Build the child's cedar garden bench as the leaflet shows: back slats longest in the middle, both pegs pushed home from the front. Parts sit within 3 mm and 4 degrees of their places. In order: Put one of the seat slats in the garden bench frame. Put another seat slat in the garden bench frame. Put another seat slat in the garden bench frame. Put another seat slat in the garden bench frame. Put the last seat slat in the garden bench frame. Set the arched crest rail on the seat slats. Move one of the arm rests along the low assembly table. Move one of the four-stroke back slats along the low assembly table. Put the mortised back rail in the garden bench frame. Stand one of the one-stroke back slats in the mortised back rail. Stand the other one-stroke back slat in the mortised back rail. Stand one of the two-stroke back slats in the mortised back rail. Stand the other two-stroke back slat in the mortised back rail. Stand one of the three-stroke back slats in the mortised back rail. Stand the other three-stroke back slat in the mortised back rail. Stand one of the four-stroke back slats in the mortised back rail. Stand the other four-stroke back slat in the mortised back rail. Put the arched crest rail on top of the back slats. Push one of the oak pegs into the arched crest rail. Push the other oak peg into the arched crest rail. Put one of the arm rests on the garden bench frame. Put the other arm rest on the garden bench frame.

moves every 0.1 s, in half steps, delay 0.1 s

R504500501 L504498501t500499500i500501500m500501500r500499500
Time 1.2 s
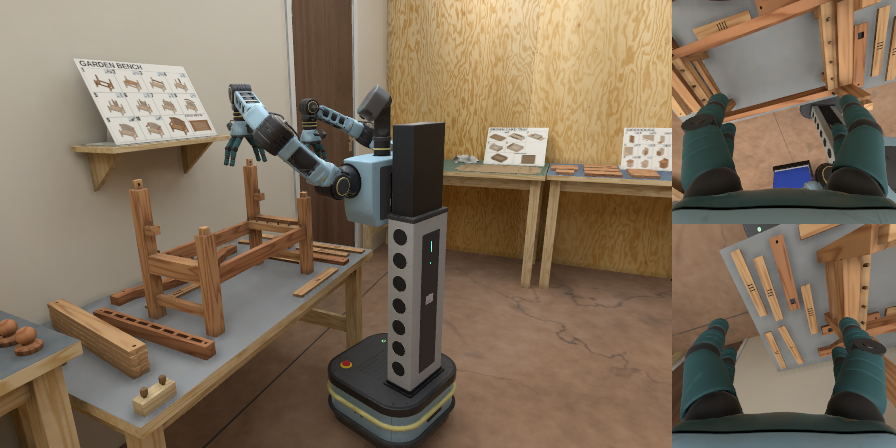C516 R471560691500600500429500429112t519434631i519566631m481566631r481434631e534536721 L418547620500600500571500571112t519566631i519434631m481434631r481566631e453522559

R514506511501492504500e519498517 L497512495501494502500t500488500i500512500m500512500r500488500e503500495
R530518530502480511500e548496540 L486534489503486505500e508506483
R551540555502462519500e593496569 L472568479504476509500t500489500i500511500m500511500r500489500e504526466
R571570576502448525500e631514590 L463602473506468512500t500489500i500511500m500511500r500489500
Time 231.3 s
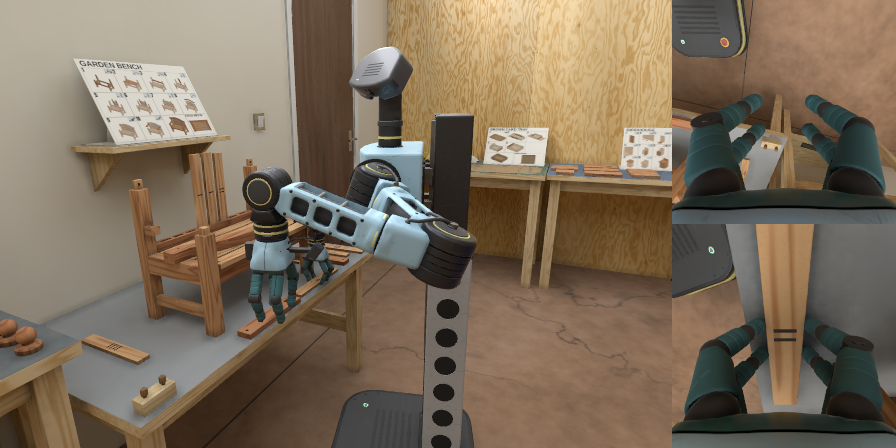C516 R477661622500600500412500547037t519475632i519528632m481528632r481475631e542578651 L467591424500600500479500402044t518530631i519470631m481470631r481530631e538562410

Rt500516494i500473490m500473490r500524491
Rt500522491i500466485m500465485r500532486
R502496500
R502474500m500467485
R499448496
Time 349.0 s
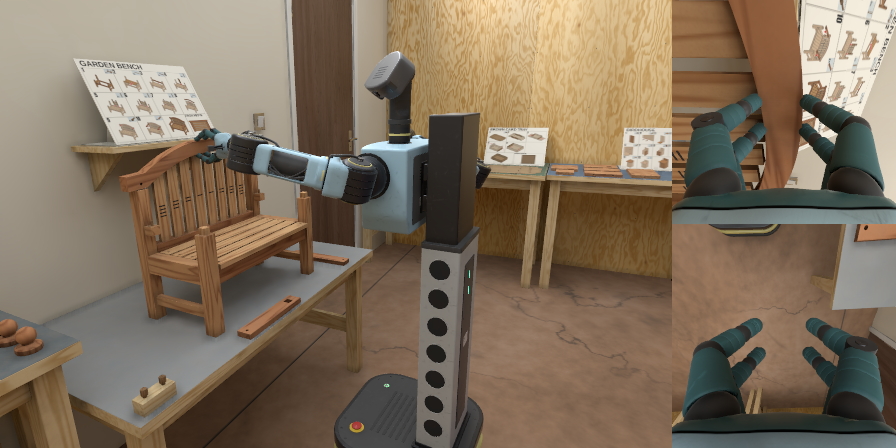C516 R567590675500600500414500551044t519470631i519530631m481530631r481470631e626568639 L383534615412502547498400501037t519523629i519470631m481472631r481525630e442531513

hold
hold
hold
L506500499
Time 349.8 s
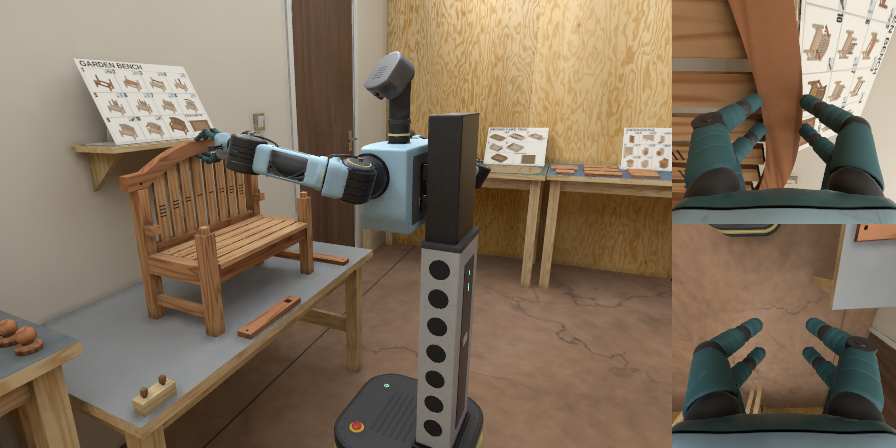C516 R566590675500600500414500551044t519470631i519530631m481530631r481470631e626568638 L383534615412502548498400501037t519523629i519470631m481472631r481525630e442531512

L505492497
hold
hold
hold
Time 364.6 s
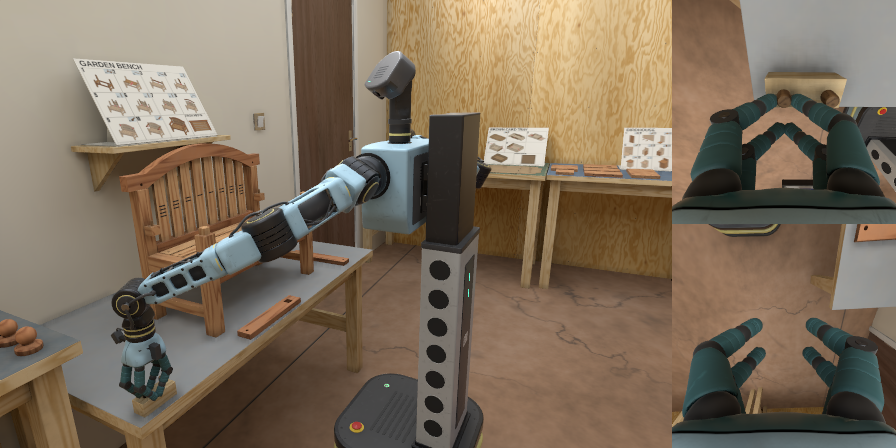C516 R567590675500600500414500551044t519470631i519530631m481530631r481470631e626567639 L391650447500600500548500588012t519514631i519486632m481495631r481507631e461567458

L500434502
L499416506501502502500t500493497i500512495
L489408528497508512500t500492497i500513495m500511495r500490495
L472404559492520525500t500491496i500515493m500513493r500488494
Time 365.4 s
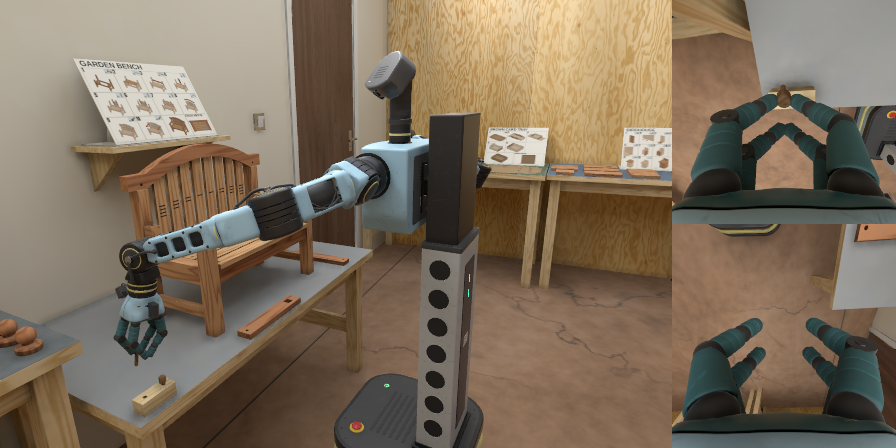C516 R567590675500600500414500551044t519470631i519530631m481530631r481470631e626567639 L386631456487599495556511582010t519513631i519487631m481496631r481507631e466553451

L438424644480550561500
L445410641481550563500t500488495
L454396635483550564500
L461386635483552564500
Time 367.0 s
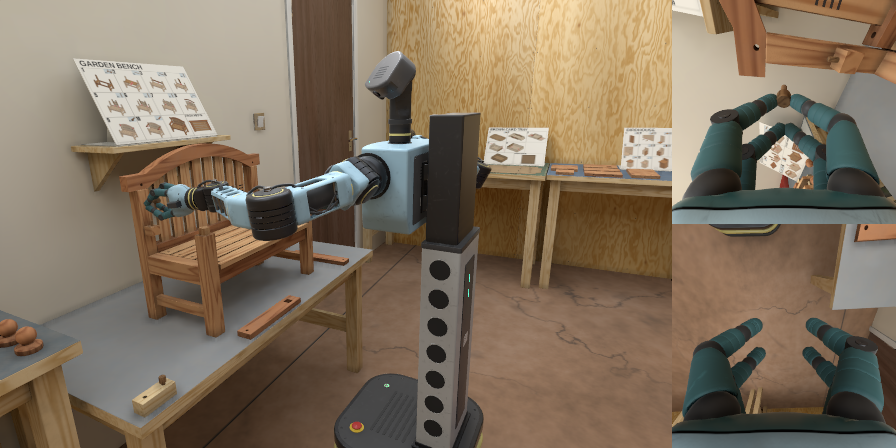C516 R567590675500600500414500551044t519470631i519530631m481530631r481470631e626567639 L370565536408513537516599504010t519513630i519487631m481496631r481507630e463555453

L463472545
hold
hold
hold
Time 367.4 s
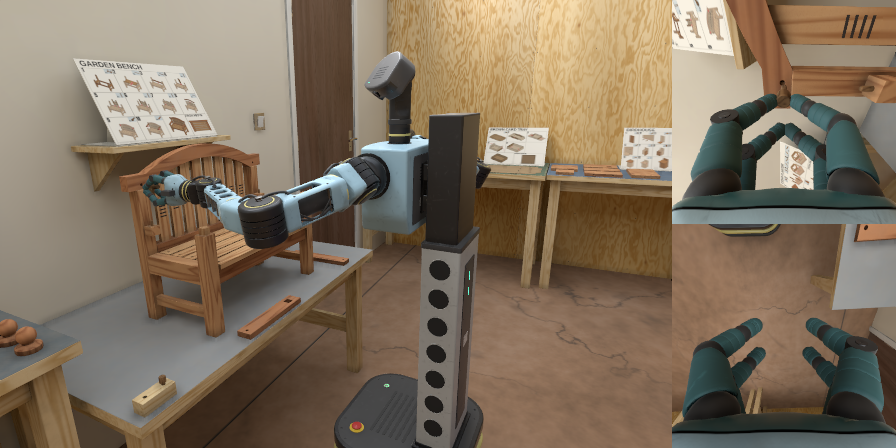C516 R566590675500600500414500551044t519470631i519530631m481530631r481470631e626567639 L365556547412501547501600500010t519513630i519487631m481496631r481507630e458560459

hold
hold
hold
hold
L500498498
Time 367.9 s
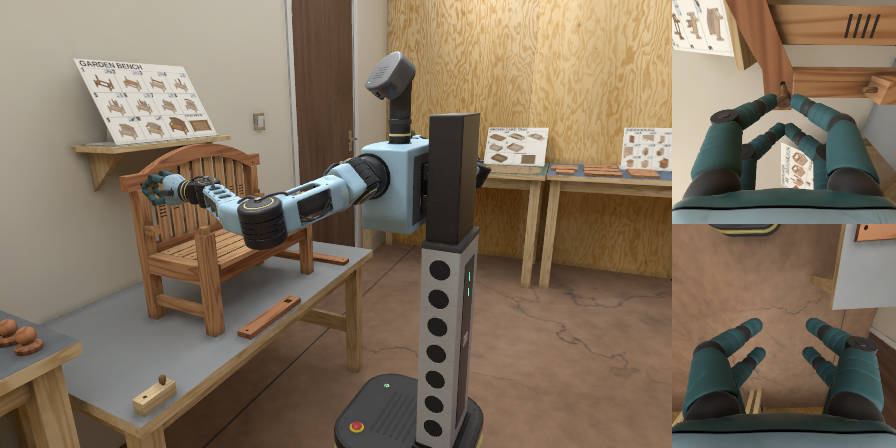C516 R567590675500600500414500551044t519470631i519530631m481530631r481470631e626567639 L364556547412500547500600500010t519513630i519487631m481496631r481507630e458560459

L501498496
hold
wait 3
L500500498500502500500
L499500498501502502500
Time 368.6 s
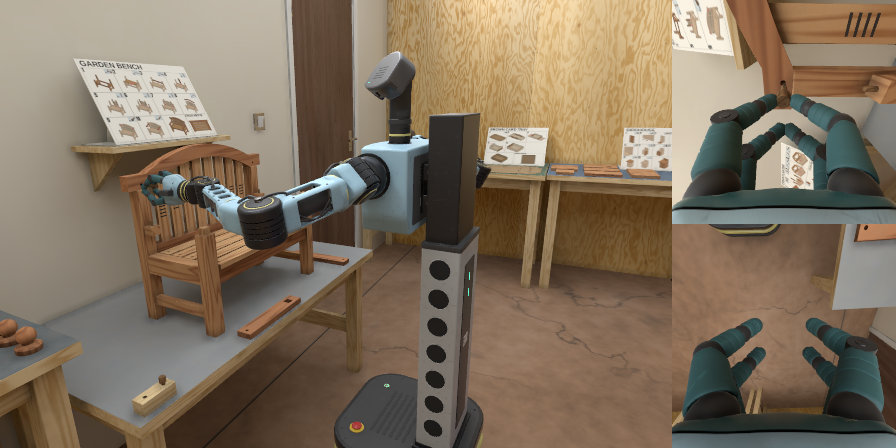C516 R567590675500600500414500551044t519470631i519530631m481530631r481470631e626567639 L364556547412500547500600500010t519513630i519487631m481496631r481507630e458560459

L496500499501504502500
L494498499
L492498500
L491498502
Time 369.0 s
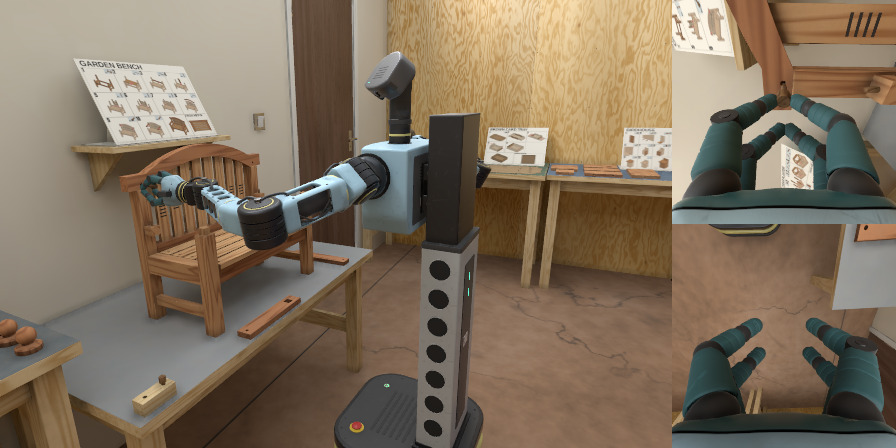C516 R567590675500600500414500551044t519470631i519530631m481530631r481470631e626567639 L363557547413499548499600500010t519513630i519487631m481496631r481507630e458561459

L490498506
L488498506
L488498506
L488500506
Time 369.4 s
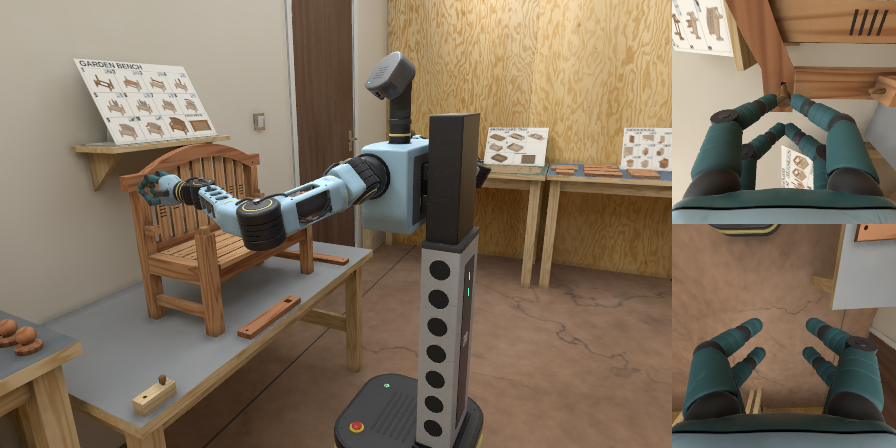C516 R567590675500600500414500551044t519470631i519530631m481530631r481470631e626567639 L361556548413499549499600500010t519513630i519487631m481496631r481507630e457561461

L488500506
L488500506
L490498506
L488498506
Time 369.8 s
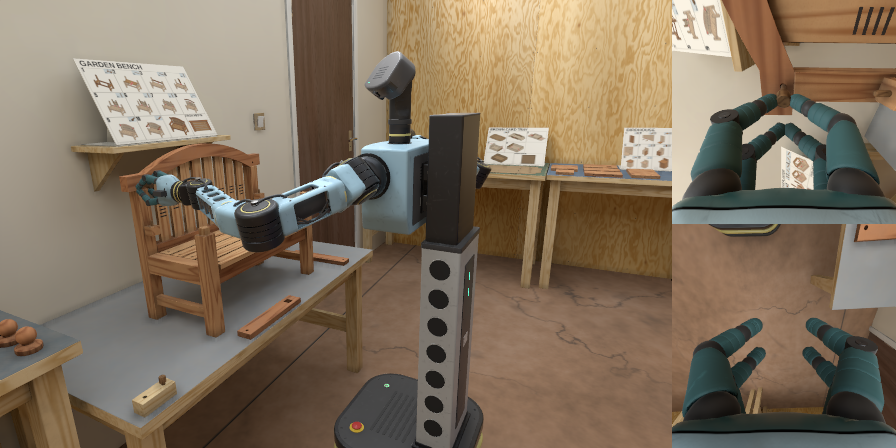C516 R567590675500600500414500551044t519470631i519530631m481530631r481470631e626567639 L359557549413499549499600500010t519513630i519487631m481496631r481507630e456562462

L488498506
L488498506
L488498506
L488498506
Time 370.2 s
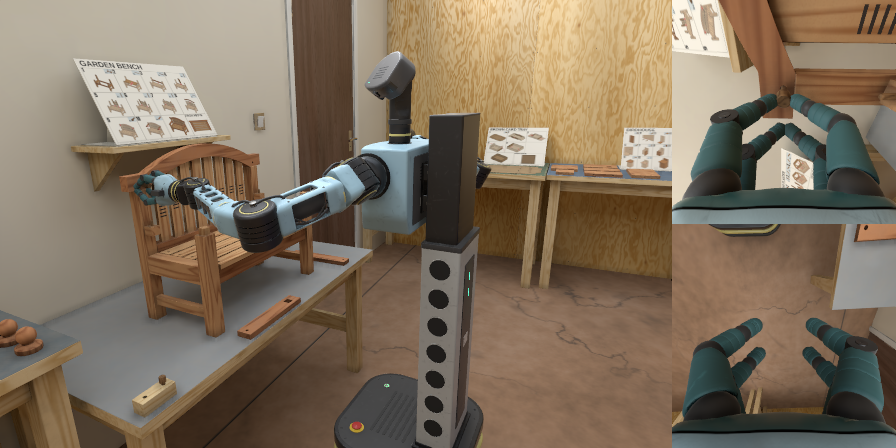C516 R567590675500600500414500551044t519470631i519530631m481530631r481470631e626567639 L357556550413499549499600500010t519513630i519487631m481496631r481507630e454563464

L488498506
L488498506
L488498506
L488498506
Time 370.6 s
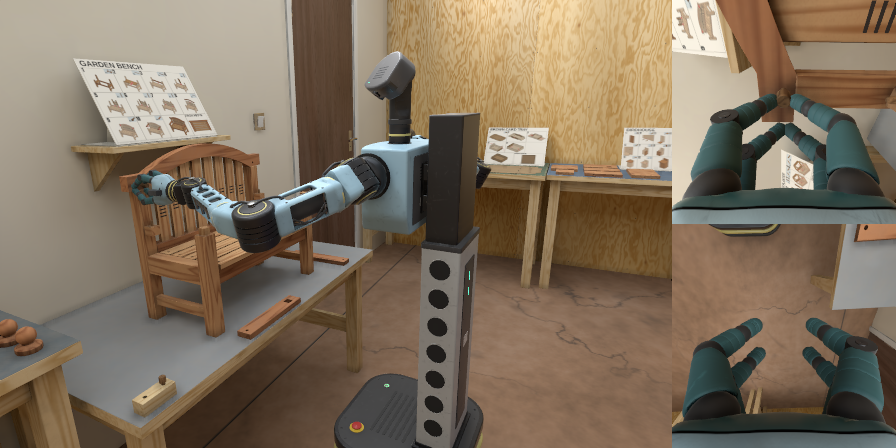C516 R567590675500600500414500551044t519470631i519530631m481530631r481470631e626567639 L355556551413499549499600500010t519513630i519487631m481496631r481507630e453564466

hold
L495500503
hold
hold
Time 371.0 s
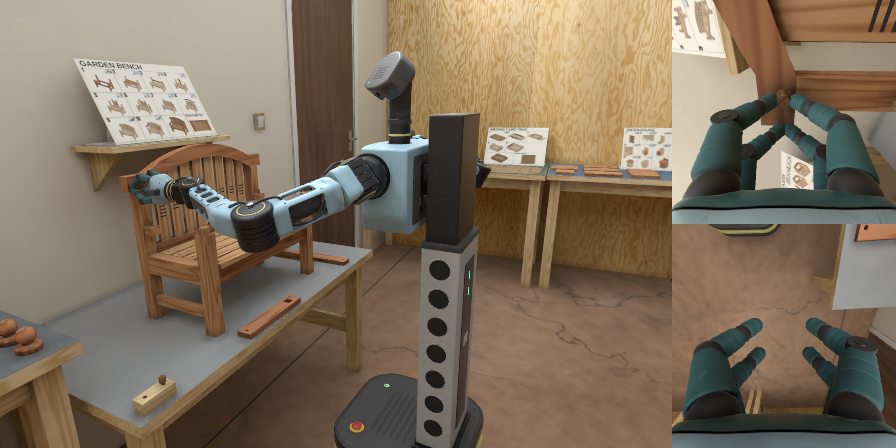C516 R567590675500600500414500551044t519470631i519530631m481530631r481470631e626568639 L354556552413499549499600500010t519513630i519487631m481496631r481507630e452564468

hold
Lt500492497i500516493m500513493r500487494
Lt500498499i500505498m500504498r500496498
Lt500501500i500499500m500499500r500501500
Lt500503500i500496500m500497500r500503500
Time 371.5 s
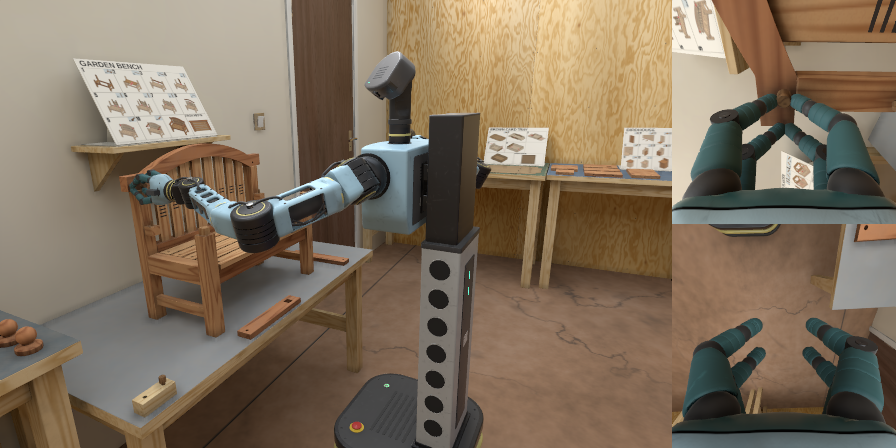C516 R567590675500600500414500551044t519470631i519530631m481530631r481470631e626568639 L354556552413499549499600500012t519514631i519486631m481495631r481507631e452565468

Lt500505500i500495500m500494500r500506500
Lt500507500i500494500m500488500r500509500
Lt500503500i500498500m500489500r500508500
Lr500506500
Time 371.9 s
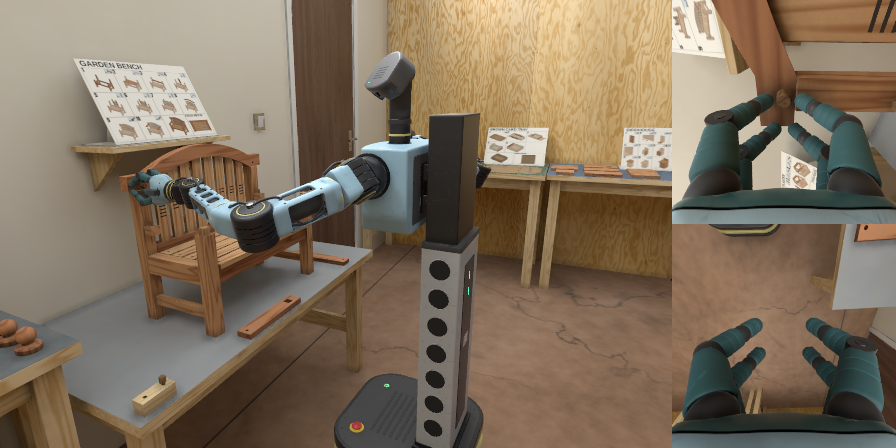C516 R567590675500600500414500551044t519470631i519530631m481530631r481470631e626568639 L354556552413499549499600500023t519520631i519481632m481487631r481514631e452565468

L505498497t500498500
L514498491m500498500
L526498485
L533498481
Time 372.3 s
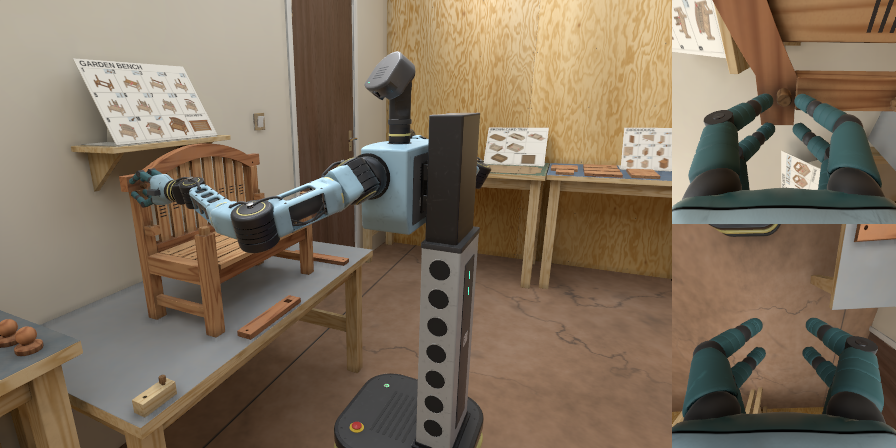C516 R567590675500600500414500551044t519470631i519530631m481530631r481470631e626568639 L354556552413499549499600500022t519519631i519481632m481482631r481518631e452564467

L533498481
L526498485
hold
hold
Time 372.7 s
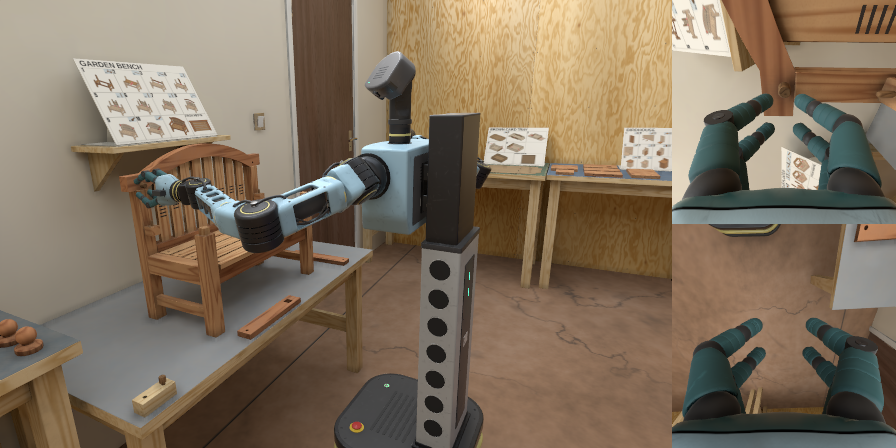C516 R567590675500600500414500551044t519470631i519530631m481530631r481470631e626567639 L359556549413499549499600500021t519518631i519481632m481481631r481519631e455563463

hold
hold
Lt500496500i500506499m500505500r500495500
hold
Lt500496500i500506500m500505500
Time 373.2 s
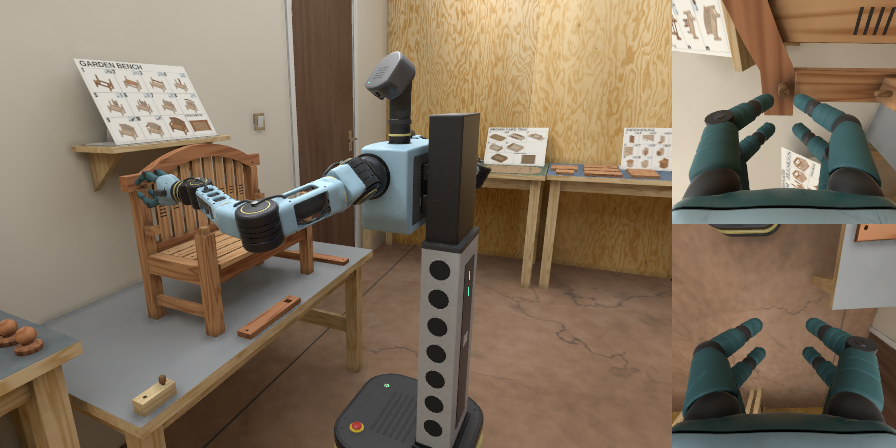C516 R567590675500600500414500551044t519470631i519530631m481530631r481470631e626567639 L360556549413499549499600500017t519516631i519483631m481483631r481517631e456563463

Lt500496500i500505500m500505500r500495500
Lt500496500i500504500m500505500r500495500
Lt500496500i500505500m500505500
Lt500496500i500505500m500505500r500495500
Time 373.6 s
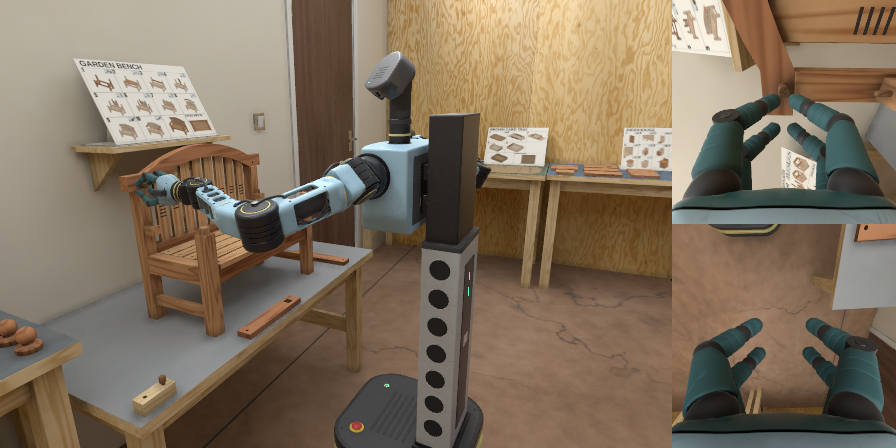C516 R567590675500600500414500551044t519470631i519530631m481530631r481470631e626567639 L360556549413499549499600500006t519511631i519489631m481489631r481511631e456563463

Lt500496500i500505500m500505500r500495500
Lt500496500i500505500m500505500r500495500
Lt500496500r500496500
Lt500497499i500505498m500505498r500495498
L498500501t500496498i500507497m500507497r500494497
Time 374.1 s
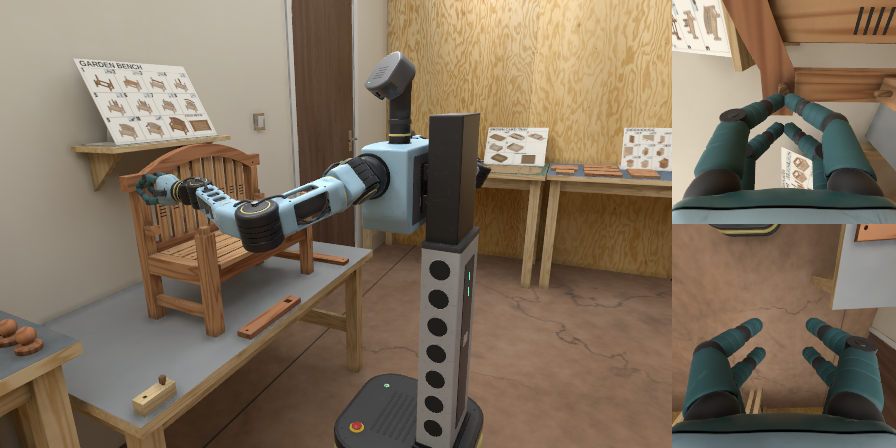C516 R567590675500600500414500551044t519470631i519530631m481530631r481470631e626567639 L360556549413499549499600500000t519507631i519494632m481493632r481507632e456563463

L495500503r500493497
L493500504
L493498504
L493498504
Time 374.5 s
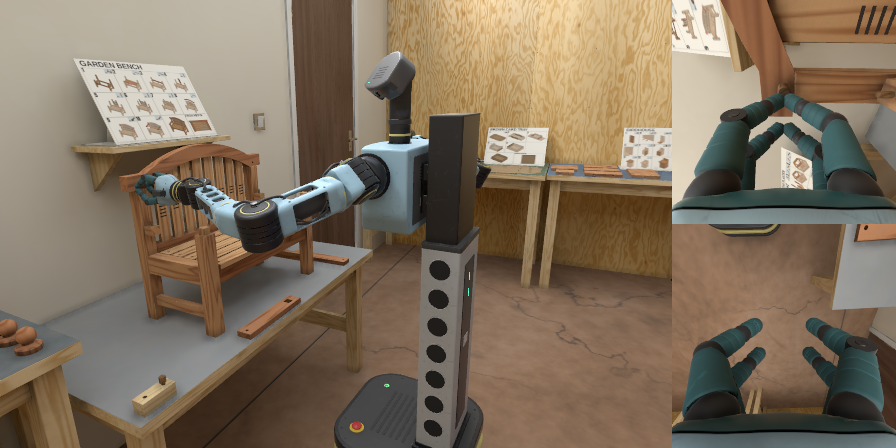C516 R567590675500600500414500551044t519470631i519530631m481530631r481470631e626567639 L359556549413499549499600500000t519507631i519494631m481494632r481506631e455563463

L492498506r500495498
L492500506t500497499
L492500506i500506498
L493500504
